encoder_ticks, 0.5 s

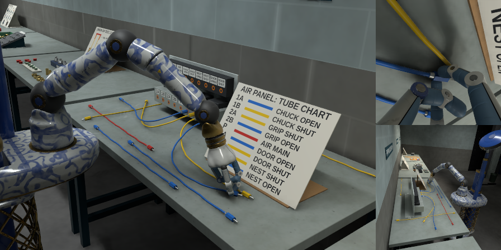R joints 49 50 -7 80 0 29 13, 426 -533 14, 15 -35 -93, 38 -84 38, 18, tips 0 28 102, 13 0 145, -10 2 143. Torso joints 522. Base. Camera -276 -1269 609, 55 76 -36, 81 -58 2
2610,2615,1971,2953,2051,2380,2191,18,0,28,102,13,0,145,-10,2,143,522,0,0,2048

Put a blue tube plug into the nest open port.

2608,2591,1972,2959,2050,2396,2187,14,0,28,102,-6,-3,135,10,0,131,522,0,0,2048
